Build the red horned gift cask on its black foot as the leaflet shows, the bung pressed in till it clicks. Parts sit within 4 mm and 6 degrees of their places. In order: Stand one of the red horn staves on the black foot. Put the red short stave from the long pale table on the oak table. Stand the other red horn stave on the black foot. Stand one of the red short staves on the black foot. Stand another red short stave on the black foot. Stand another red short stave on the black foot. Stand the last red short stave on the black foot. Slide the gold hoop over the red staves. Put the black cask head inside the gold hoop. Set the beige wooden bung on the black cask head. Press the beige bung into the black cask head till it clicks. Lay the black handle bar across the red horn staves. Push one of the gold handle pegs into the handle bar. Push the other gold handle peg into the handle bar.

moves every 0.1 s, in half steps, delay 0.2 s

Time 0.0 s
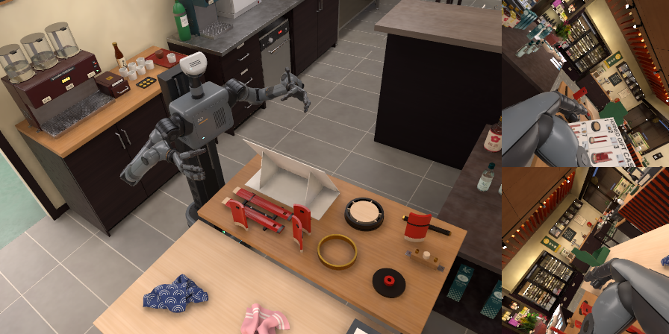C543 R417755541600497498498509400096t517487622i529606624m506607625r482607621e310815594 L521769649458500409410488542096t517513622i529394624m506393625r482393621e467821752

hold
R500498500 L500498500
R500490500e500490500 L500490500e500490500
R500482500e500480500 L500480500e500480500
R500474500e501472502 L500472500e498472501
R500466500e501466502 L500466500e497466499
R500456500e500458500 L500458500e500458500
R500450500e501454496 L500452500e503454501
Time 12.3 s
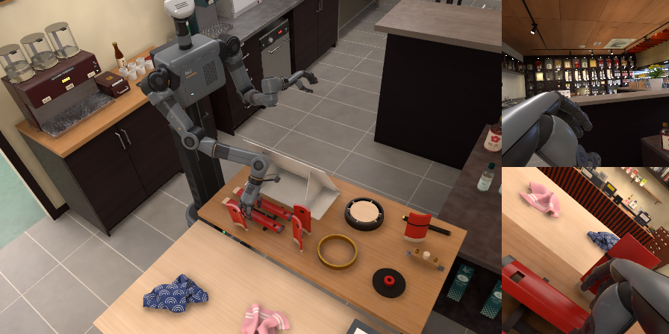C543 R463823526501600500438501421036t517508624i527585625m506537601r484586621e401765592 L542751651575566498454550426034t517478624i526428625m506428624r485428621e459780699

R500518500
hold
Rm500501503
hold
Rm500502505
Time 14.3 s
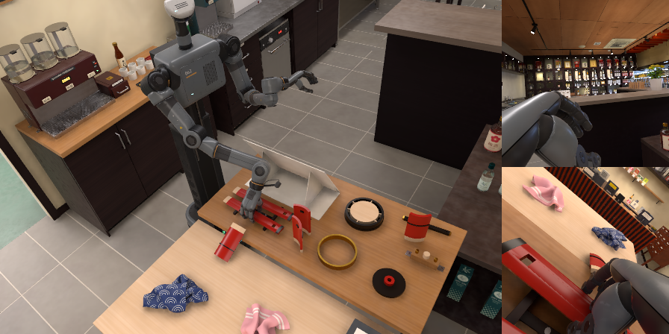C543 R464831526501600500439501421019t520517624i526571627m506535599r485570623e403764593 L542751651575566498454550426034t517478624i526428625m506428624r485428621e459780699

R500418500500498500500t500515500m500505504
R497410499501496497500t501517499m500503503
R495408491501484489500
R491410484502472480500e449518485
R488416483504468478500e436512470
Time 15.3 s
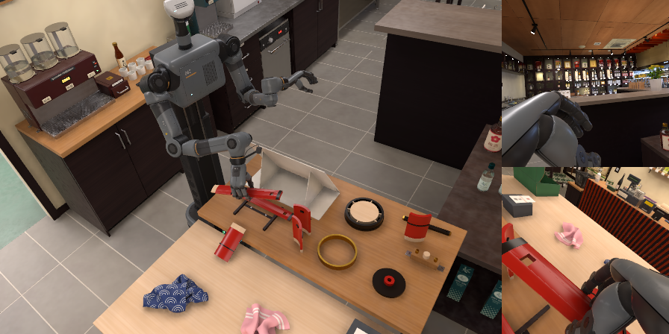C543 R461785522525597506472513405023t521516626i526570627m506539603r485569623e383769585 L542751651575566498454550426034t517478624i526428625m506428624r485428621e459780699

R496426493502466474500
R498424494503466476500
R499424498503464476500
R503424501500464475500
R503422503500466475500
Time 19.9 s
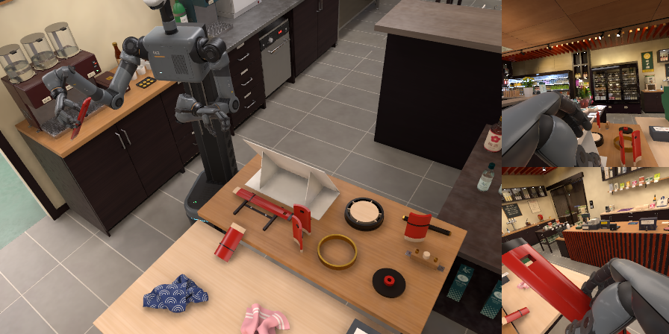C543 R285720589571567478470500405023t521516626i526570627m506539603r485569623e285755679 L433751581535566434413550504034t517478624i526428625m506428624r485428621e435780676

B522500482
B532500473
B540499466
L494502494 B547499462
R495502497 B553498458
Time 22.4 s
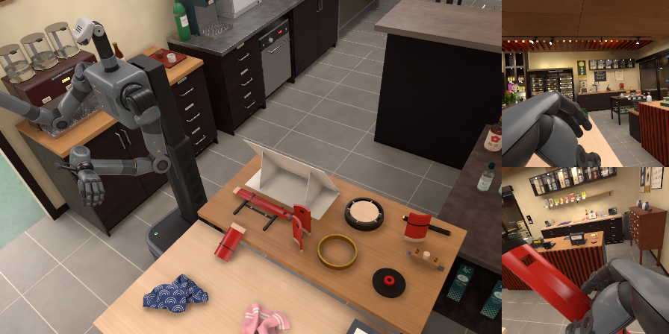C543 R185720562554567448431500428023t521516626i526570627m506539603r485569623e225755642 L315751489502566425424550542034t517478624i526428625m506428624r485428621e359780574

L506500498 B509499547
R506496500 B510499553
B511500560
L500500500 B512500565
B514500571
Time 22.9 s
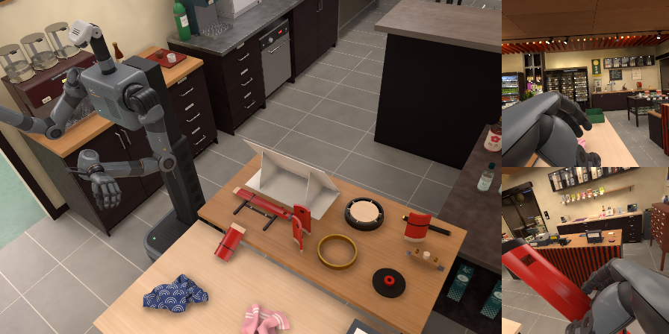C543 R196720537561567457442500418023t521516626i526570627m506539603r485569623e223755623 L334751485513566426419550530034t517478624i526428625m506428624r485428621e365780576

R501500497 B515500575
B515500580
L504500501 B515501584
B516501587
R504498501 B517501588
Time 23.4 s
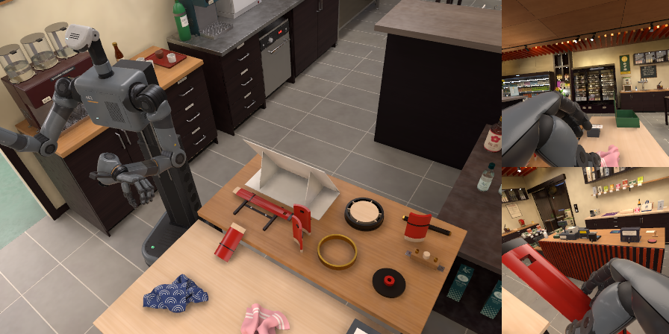C543 R221721500570567474465500406023t521516626i526570627m506539603r485569623e226755591 L369751485531566432414550509034t517478624i526428625m506428624r485428621e376780581

B517501588
B517501590
B517501589
B517501588
B516501586
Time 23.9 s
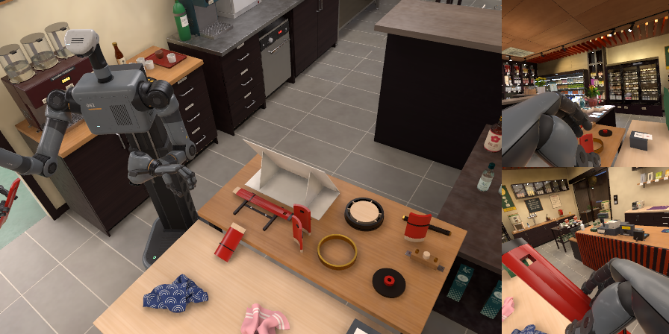C543 R265721466574567497496500400023t521516626i526570627m506539603r485569623e241755554 L410751498551566445415550482034t517478624i526428625m506428624r485428621e387780591

B516501583
R499498503 B515501579
B515501576
B514501572
L500500500 B513501566
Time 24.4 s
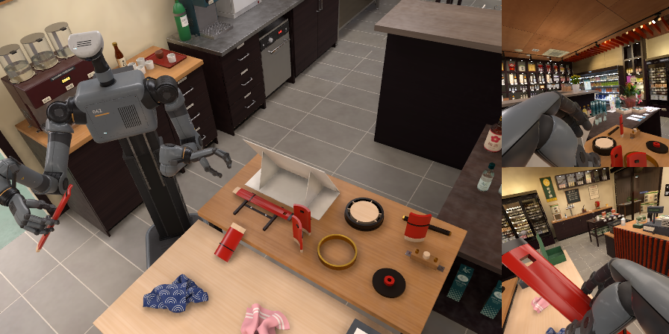C543 R315720448572567519526500403023t521516626i526570627m506539603r485569623e266755524 L444751521565566463424550457034t517478624i526428625m506428624r485428621e394780604

B511501559
B510501553
R496498501 B509501546
R494498502 L496498501 B508500539
L497498499 B507500531
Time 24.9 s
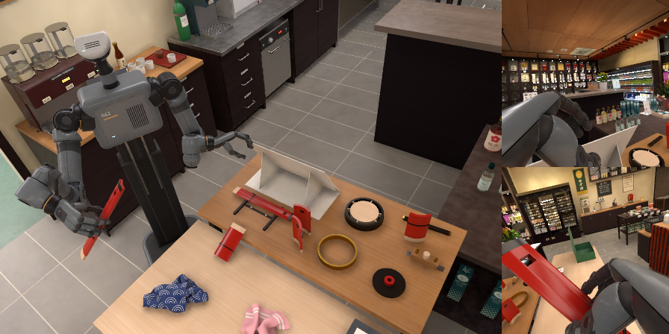C543 R356721445565567535547500412023t521516626i526570627m506540603r485569623e291755508 L464751546572566479437550441034t517478624i526428625m506428624r485428621e396780614

B505500523
R497500499 B503500515
R496500499 L497500499 B502500507
R494498502
hold
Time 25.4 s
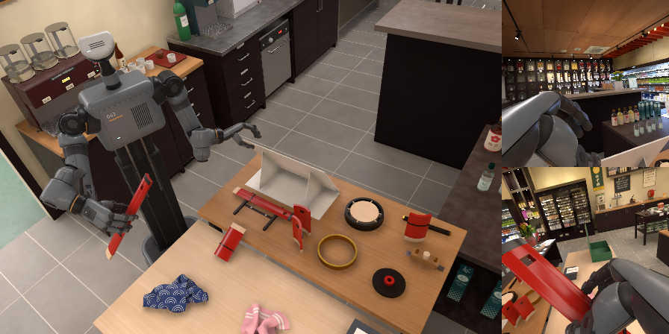C543 R374721446561567542557500418023t521516626i526570627m506540603r485569623e303755502 L472751558574566486443550434034t517478624i526428625m506428624r485428621e397780619

hold
hold
hold
hold
hold
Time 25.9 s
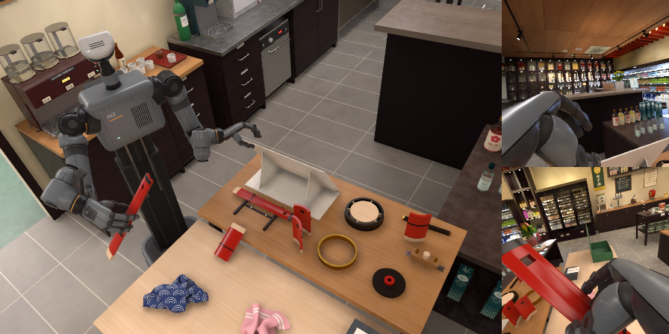C543 R375720446561567543557500418023t521516626i526570627m506540603r485569623e304755501 L472751559574566487444550434034t517478624i526428625m506428624r485428621e397780619

L513530527500498500500e502500539
L527560554502496499500e496498573
L536570562502496499500e485496574
L536570554e481494560
L531564532500498500500e489496539
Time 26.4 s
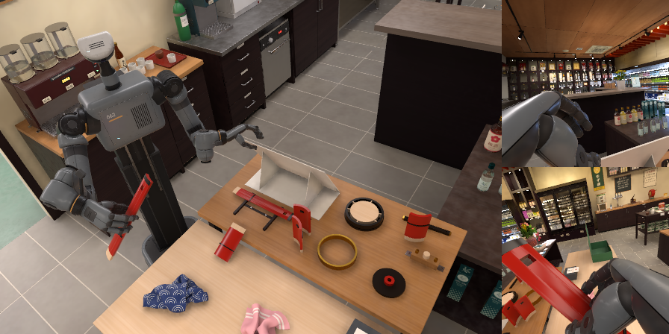C543 R374721446561567543557500418023t521516626i526570627m506540603r485569623e304756501 L475758564574566489445550433034t517478624i526428625m506428624r485428621e397780627

L526556511
L523548499
L518536497
L510518499
hold
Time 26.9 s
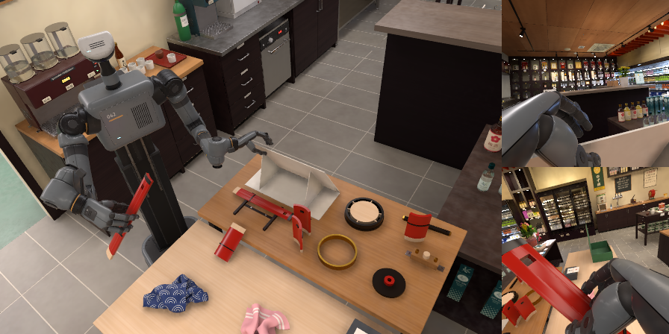C543 R375721446561567542557500418023t521516626i526570627m506540603r485569623e304755501 L483775572574566490446550433034t517478624i526428625m506428624r485428621e394779636

hold
hold
hold
hold
Lt500494500i500505500m500505500r500505500
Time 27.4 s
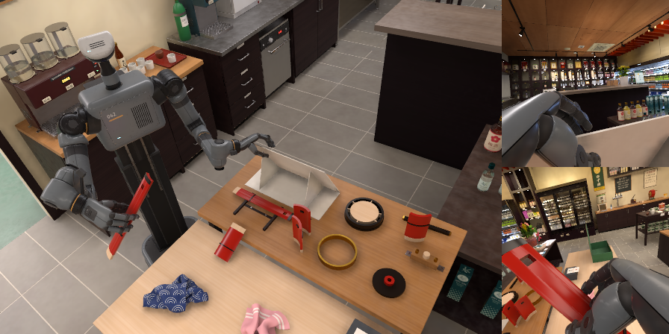C543 R375720446561567542557500418023t521516626i526570627m506540603r485569623e304755501 L485777572574566490446550433034t517478624i526428625m506428624r485428621e394779636

hold
Li500505500m500505500r500505500
Lt500495500i500505500m500505500r500505500
Lt500496500i500505500m500505500r500505500
Lt500495500i500505500m500505500r500505500
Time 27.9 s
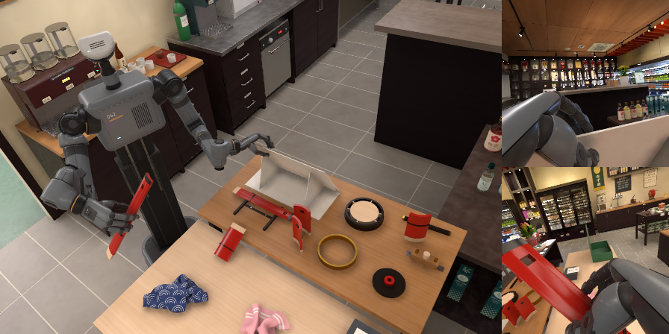C543 R375720446561567542557500418023t521516626i526570627m506540603r485569623e304755501 L484777572574566490446550433023t517472624i525433625m506433625r486433621e394779636

Lt500495500i500505500m500505500r500505500
Lt500495500i500505500m500505500r500505500
Lt500495500i499505500m500505500r500505500
Lt500495500i499505500m500505500r500506500
Lt500495500i499506500m500505500r500506500
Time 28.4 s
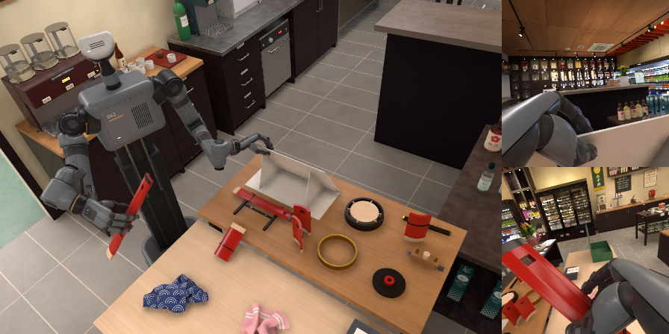C543 R375720446561567542557500418023t521516626i526570627m506539603r485569623e304755501 L484777572574566490446550433008t517465624i525441625m506441625r486441621e394779636

Lt500500499i499506500m500505500r500505500
Lt500495498i500502499m500500499r500505500
Lt501489496i500504497m500501498r500503499
Lt502483494i500506496m500502498r500503499
Lt502483494r500504498
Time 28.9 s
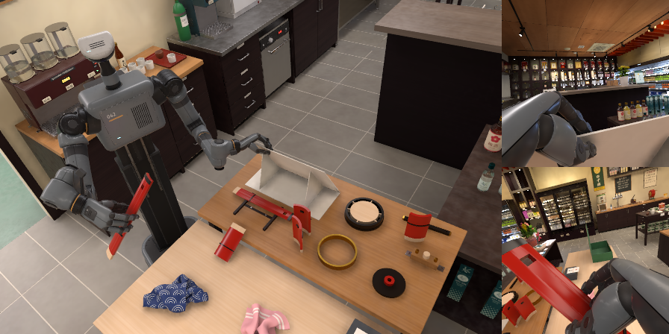C543 R375720446561567542557500418023t521516626i526570627m506539603r485569623e304755501 L485777572574566490446550433000t517463624i524447625m506446624r487447622e394779636

Lm500503499
Lt502485495
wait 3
L488498510
L479498519
L475500520
L475500520
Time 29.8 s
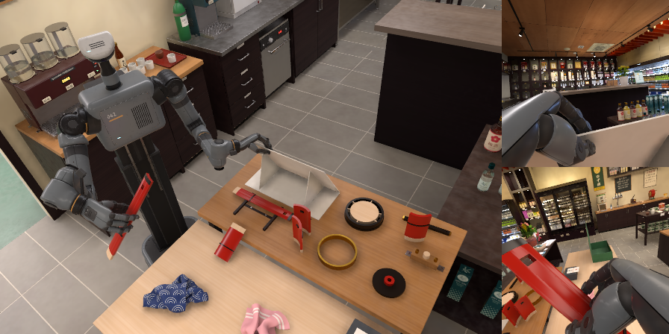C543 R375721446561567542557500418023t521516626i526570627m506539603r485569623e304755501 L484777572574566490446551433000t517461623i524446624m506446624r487447622e394779637

L475498520
L476498518
L485500511
hold
hold
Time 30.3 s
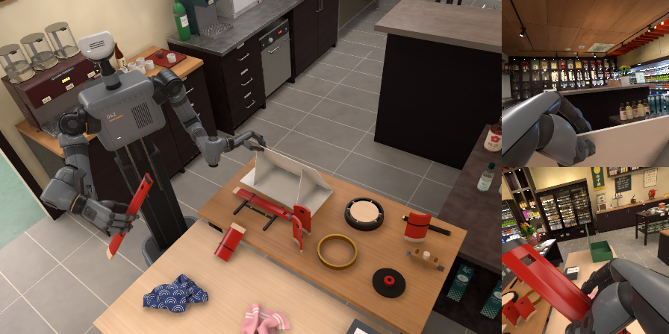C543 R375720446561567542557500418023t521516626i526570627m506539603r485569623e304755501 L477777578574566490446551433000t517461623i524446624m506446624r487446622e388778643

hold
Lt501492498i500503499m500502499r500503499
Lt501500500i500500501m500501500r500501500
Lt500501500i500499500m500499500r500499500
Lt500501500i500498500m500498500r500498500
Lt500501499i500497499m500497499r500497500
Lt500502500i500497500m500497500r500497500
Lt500509499i501491500m500491500r499492499
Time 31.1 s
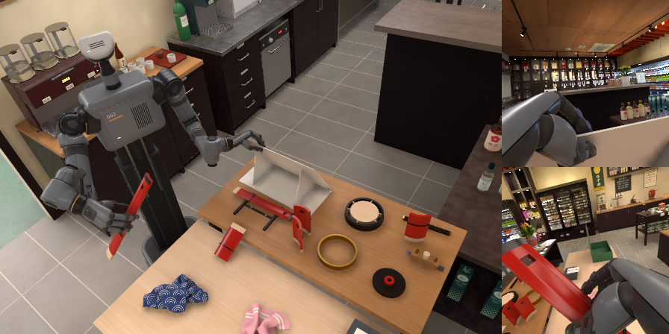C543 R375720446561567542557500418023t521516626i526570627m506539603r485569623e304755501 L476777578574566490446550433003t517464624i524445624m506444624r487445622e387778644

Lt500514500i501486501m500487501r499488499
Lt500517500i502482501m500484501r499485499
Lt500517500i502482500m500483500r498483500
Lt500518500i502482500m500482500r498481500
Lt500518500i502482500m500481500r499484501
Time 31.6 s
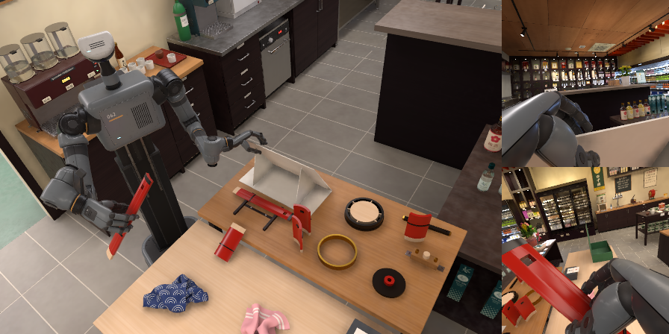C543 R375720446561567542557500418023t521516626i526570627m506539603r485569623e304755501 L476777578574566490446550433035t517479624i526427625m506428625r485430621e387778643

Lt500518500i502482500m500481500r498482500
Lt500517499i501486500m500482500r498481499
Lt500513499i501491500m500487500r499487499
Li501494499r499491499
hold
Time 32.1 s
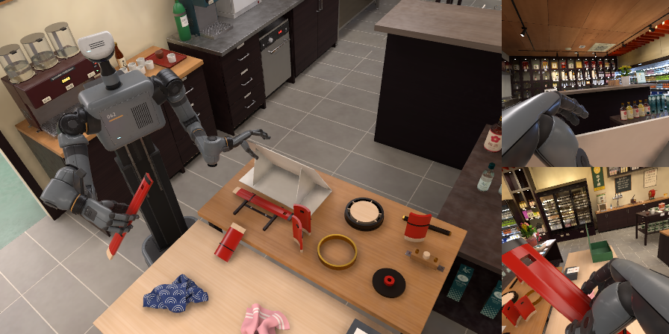C543 R375720446561567542557500418023t521516626i526570627m506539603r485569623e304755501 L476777578574566490446550433091t516507623i529399625m506399625r483400621e387778643

hold
hold
Li500499500
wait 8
L496492499
L486478496e505500496
L478462490
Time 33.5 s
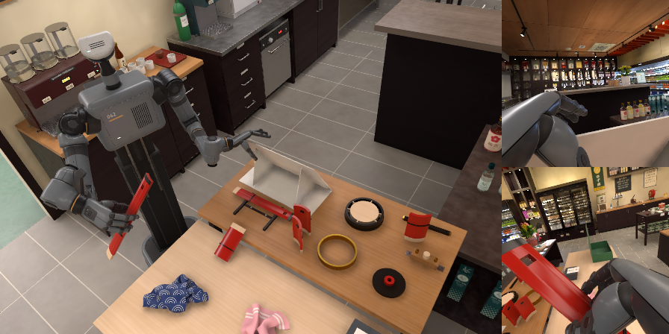C543 R375720446561567542557500418023t521516626i526570627m506539603r485569623e304755501 L476777578574566490446550433096t516512622i529396624m506394625r482395621e387778643

L473454487
L470452478504504505500
L470452465510512512500
L471458448514522517500
L472472425517528522500e527506445
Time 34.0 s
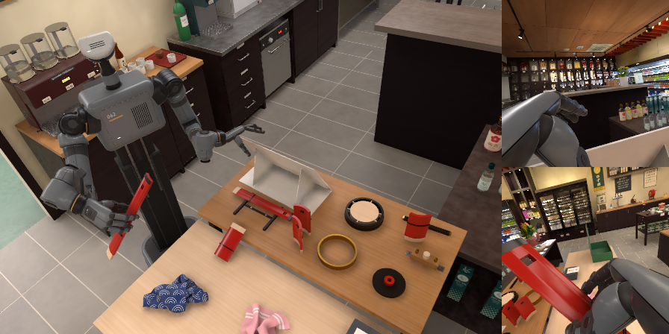C543 R375720446561567542557500418023t521516626i526570627m506539603r485569623e304755501 L469765574572568489443550435096t516512622i529396624m506394625r482395621e388779640

L471488408522532523500e532504434
L468506399521532521500e525502431
L468522397521532519500
L464534400520532517500
L463544403522530516500
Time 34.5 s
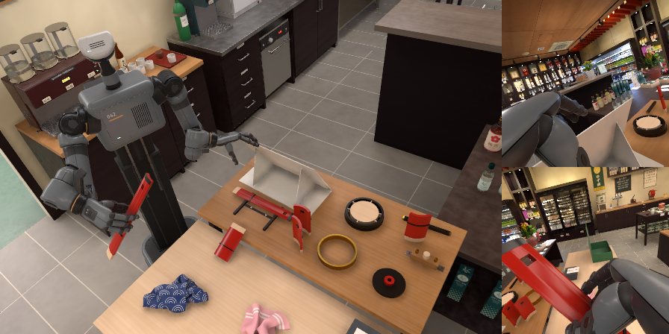C543 R375720446561567542557500418023t521516626i526570627m506539603r485569623e304755501 L460762550554583486419546464096t516512622i529396624m506394625r482394621e394781624

L461552408521528514500
L460558412521528512500
L459564414523528512500e518492463
L458568419523528512500e531488465
L457572423524528511500e518488463
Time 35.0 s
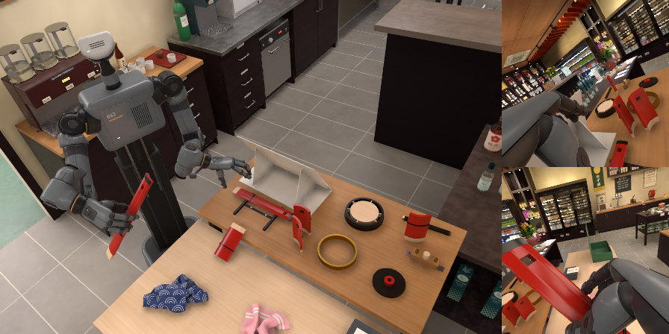C543 R375720446561567542557500418023t521516626i526570627m506539603r485569623e304755501 L450775527540591492408540494096t516512622i529396624m506394625r482394621e395780609

L456578428526528511500e510488459
L454580428526528511500e520482458
L456582432526528511500e517480455
L457584438529528512500e518476450
L463584442531526511500e510474446
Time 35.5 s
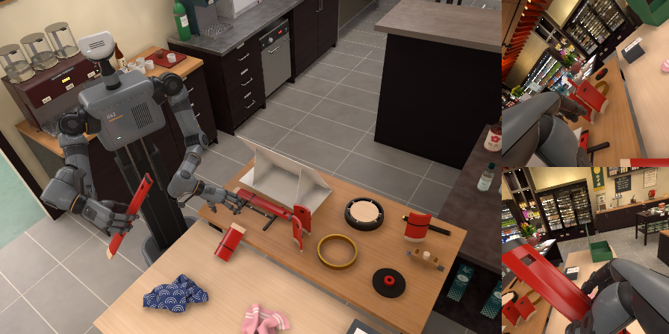C543 R375720446561567542557500418023t521516626i526570627m506539603r485569623e304755501 L436797504530595508408526530096t516512622i529396624m506394625r482394621e401776598

L470578451530526509500
L475572455526524511500
L482568462524520509500
L490550474517514507500
L496522489
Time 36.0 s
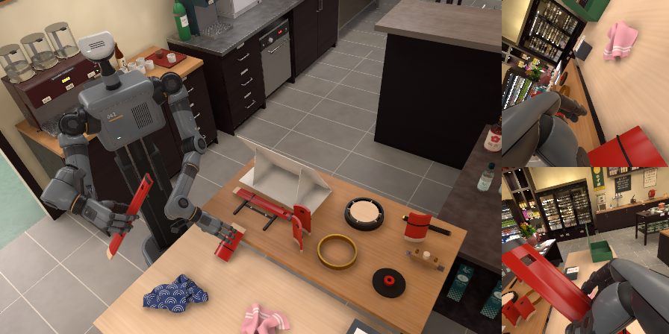C543 R375721446561567542557500418023t521516626i526570627m506539603r485569623e304756501 L427819490526592529417506556096t516512622i529396624m506394625r482394621e401769582

L499506498499502503500
hold
hold
hold
hold
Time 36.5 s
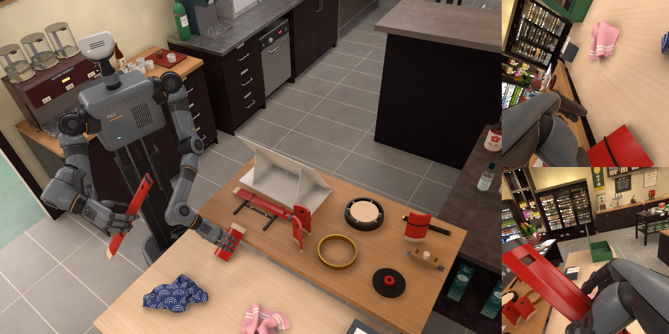C543 R375720446561567542557500418023t521516626i526570627m506539603r485569623e304755501 L426823488526591533420501560096t516512622i529396624m506394625r482394621e399766577

hold
L500502500
hold
hold
L500498500
